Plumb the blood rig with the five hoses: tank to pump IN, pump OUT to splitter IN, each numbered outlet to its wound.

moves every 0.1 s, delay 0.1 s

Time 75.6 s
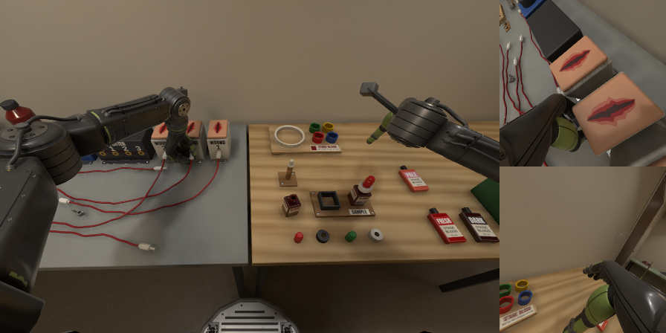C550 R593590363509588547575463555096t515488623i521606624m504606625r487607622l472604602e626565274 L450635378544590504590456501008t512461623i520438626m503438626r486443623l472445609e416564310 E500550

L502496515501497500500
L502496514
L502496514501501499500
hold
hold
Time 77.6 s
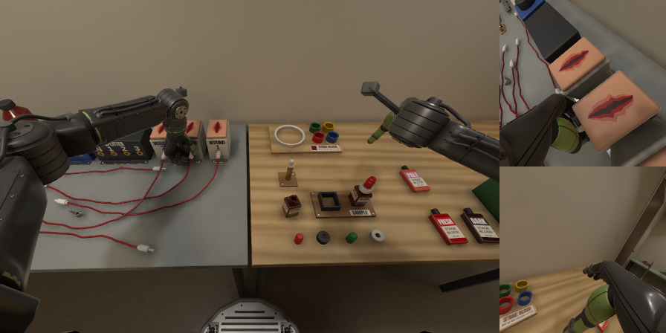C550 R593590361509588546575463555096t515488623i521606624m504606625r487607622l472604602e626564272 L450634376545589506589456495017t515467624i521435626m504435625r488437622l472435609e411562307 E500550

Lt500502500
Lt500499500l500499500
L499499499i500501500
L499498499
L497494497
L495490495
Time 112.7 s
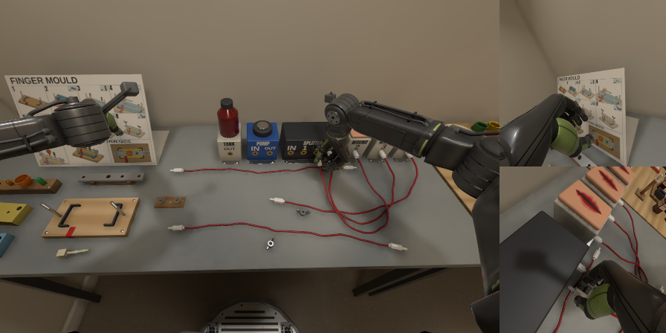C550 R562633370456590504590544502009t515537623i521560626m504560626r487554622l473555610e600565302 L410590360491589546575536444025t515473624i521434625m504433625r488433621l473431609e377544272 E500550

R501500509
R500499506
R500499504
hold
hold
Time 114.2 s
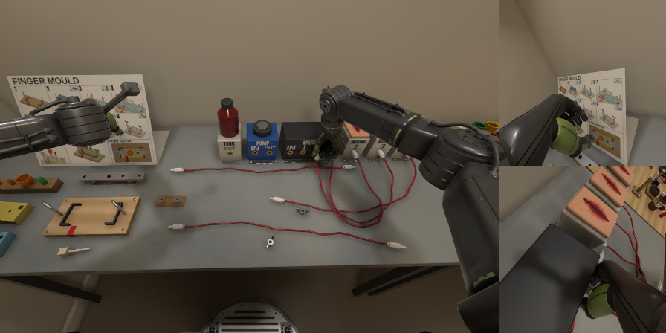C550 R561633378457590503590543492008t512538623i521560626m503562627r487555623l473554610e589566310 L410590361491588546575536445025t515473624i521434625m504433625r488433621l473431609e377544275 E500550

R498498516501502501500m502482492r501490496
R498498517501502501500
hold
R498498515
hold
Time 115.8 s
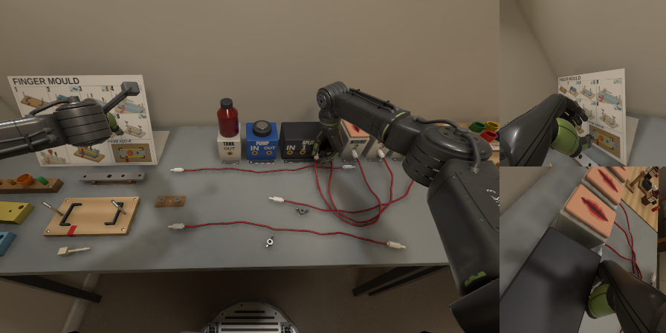C550 R561633380457590502589542483008t508540622i521561626m501564628r485558624l473554610e582567312 L410590362491588546575536445025t515473624i521434625m504433625r488433621l473431609e376544275 E500550

R502493514
hold
hold
hold
R502496513503499501500
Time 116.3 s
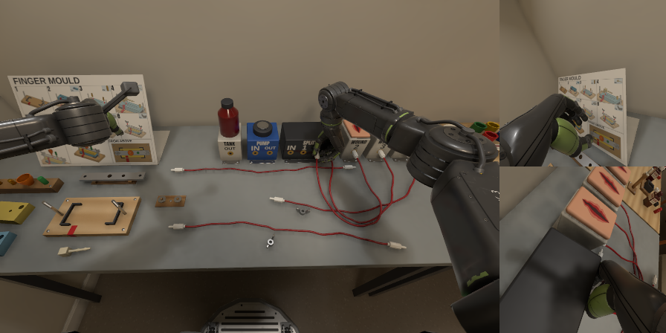C550 R562633380457590503589543485008t509539623i521561627m501563628r485557624l473554610e584566312 L410590361491588546575536445025t515473624i521434625m504433625r488433621l473431609e377544275 E500550

R503498513503498501500
R504501513503497501500t512542475i498470486m504480491r503488495l500499500
R505503513503496501500
R505503513503497501500 L502501504500500501500
hold
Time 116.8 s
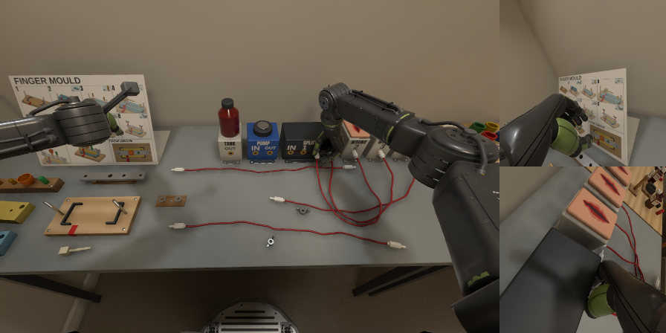C550 R562633380458590504590543488008t510538623i521560626m501562627r485555623l473553610e586567312 L410590362492588546575536445025t515473624i521434625m504433625r488433621l473431609e377544276 E500550

hold
hold
R503502514503497502500
R501501514503496502500
R500501514503496502500
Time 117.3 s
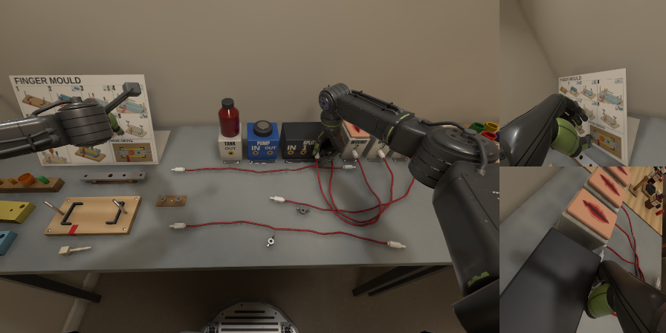C550 R562633381458591504590542488008t510538623i521560626m501561627r485555623l473553610e586567312 L410590362491588547575537445025t515473624i521434625m504433625r488433621l473431609e378544276 E500550

R499500514503495502500
hold
hold
R500500509504495502500
R500500503505493502500
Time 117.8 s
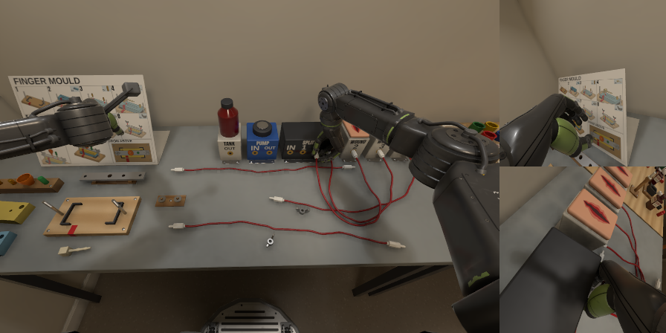C550 R562633380458591504590542491008t511538623i521560627m501561627r485555623l473553610e587567311 L410590362491588546575537445025t515473624i521434625m504433625r488433621l473431609e377544276 E500550

R500501499504493501500e516496493
R500501496503493501500
R500501496
hold
Rt508544473i497469485m503482491l500499500
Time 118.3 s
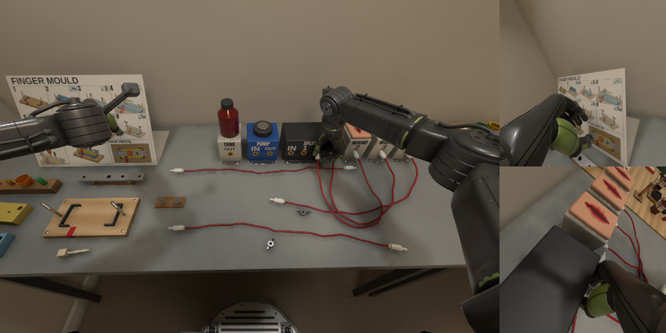C550 R562633377458591506591542497008t514538624i522561627m502560627r486552622l473553610e592565307 L410590361491588546575537445025t515473624i521434625m504433625r488433621l473431609e377544273 E500550

hold
R501499498500500500500
R501499498
hold
hold
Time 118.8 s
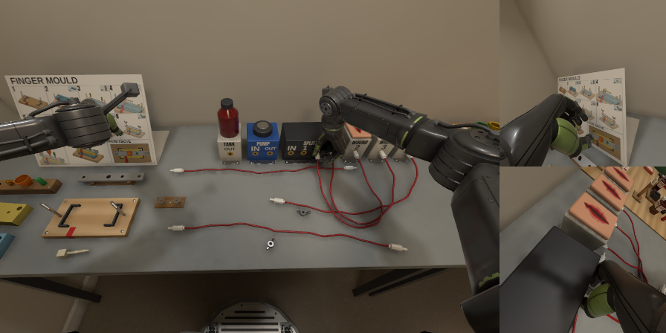C550 R562633377459591506591541497008t514537624i521560627m501560627r486552622l472552610e592565306 L410590360491588546575537445025t515473624i521434625m504433625r488433621l473431609e377544272 E500550

R501499498500500500500
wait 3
Rt508544474i498471486
R501499498500499501500t507540479i498473488m503485492r502495497l500501500
R500500497500497503500t504520492i499487494m502494496r501503499l499508500
R500500497499497503500t502497499i500501498m501503498r500512500l499512500
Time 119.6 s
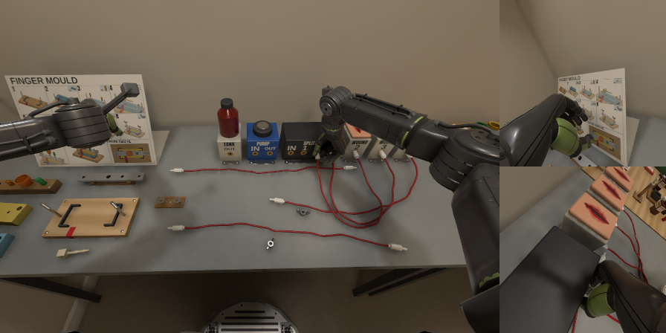C550 R562633377459591506591542498008t514537624i521561627m501560627r487553622l472552610e592565306 L410590360491588546575537445025t515473624i521434625m504433625r488433621l473431609e377544272 E500550

R500501497t501490500i500505498m501507498r501510499l500514500
Rt500488501i499504499r501511500l500508500
Ri499503499m501506498l501506500
Rt500496501m502505499
Rm502504499r500501500
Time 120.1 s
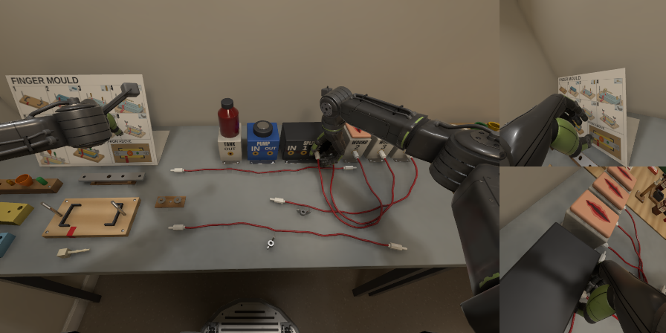C550 R561633376457590504590543499025t515527625i521567625m502565625r488566622l472567610e593565307 L410590361491588546575537445025t515473624i521434625m504433625r488433621l473431609e377544273 E500550

R504501501t500501500i500499500m503504500
hold
R505498501m503505500
R507494500m503505501
R509484497i500499500
R510475491502498500500
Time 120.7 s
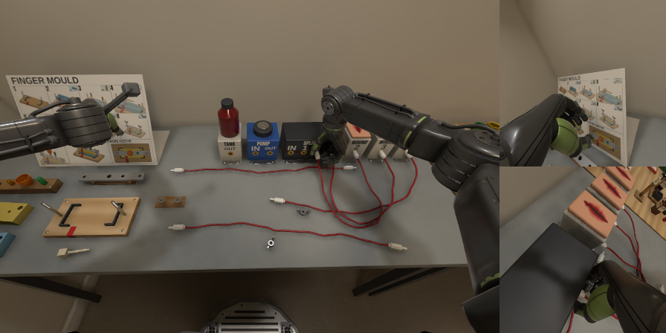C550 R562631376457590504590543499025t515527625i521567625m505566624r488567622l473569610e593565306 L410590361491588546575537445025t515473624i521434625m504433625r488433621l473431609e377544273 E500550

R508467482503497498500m500502501
R508460475504496495500m498498500
R507459471505495493500m498497500
R507460469506493492500e523479484
R507462468506493491500e521480482
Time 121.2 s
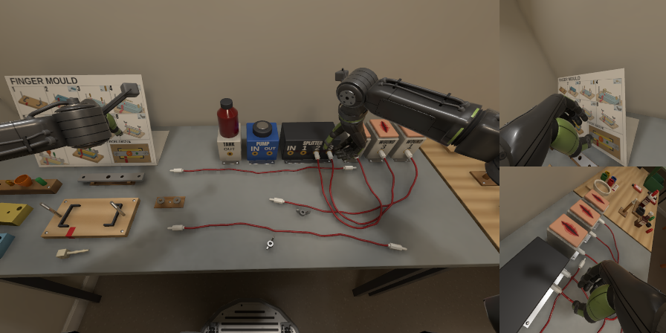C550 R566612364464593509593535508025t515527625i521567625m505568625r488567622l473569610e605557299 L410590360491588546575537445025t515473624i521434625m504433625r488433621l473431609e376544273 E500550

R508463467506493491500e517482483
R508466470505494492500
R507471473504495493500
R505477480503496495500
R503487488501498497500
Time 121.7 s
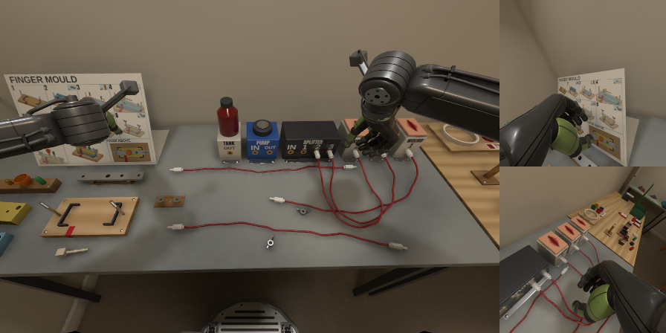C550 R570594349477596516596519522025t515527625i521567625m504567625r488567622l473569610e615547289 L410589361491588546575537445025t515473624i521434625m504433625r488433621l473431609e376544273 E500550

R502493494
R500497497500500500500
hold
hold
hold
hold
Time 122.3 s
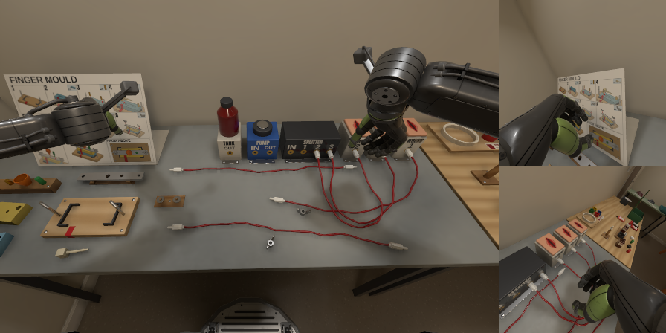C550 R571591347479596516596517523025t515527625i521567625m504567625r488567622l473569610e617546287 L410589361491588546575537445025t515473624i521434625m504433625r488433621l473431609e376544273 E500550

hold
R501500499
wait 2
R500499498
R498500498500498500500
R495502498500496499500
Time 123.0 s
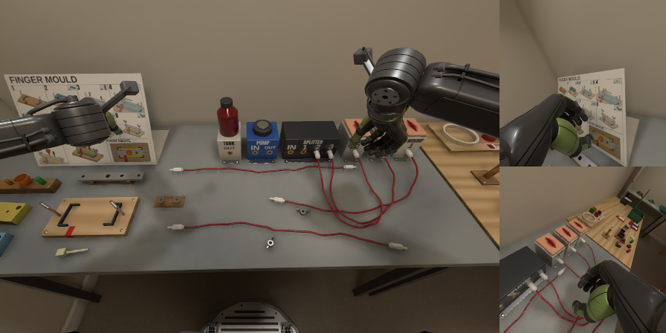C550 R571592346479596516596517523025t515527625i521567625m504567625r488567622l473569610e617546287 L410589361491588546575537445025t515473624i521434625m504433625r488433621l473431609e376544273 E500550

R489505497501493498500
R484508495501490498500
R479511494500486498500
R476513494500484497500
R474513494501483497500e491500510
